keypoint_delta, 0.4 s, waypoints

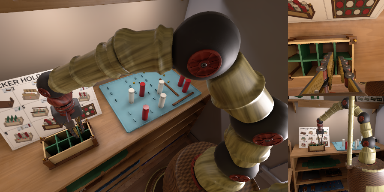R -256 565 308, -1 100 0, 84 1 54, 13. Base. Camera 1458, 5 72 69, 100 -7 0

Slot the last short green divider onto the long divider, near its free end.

R529477525489501493511501507 B500500500
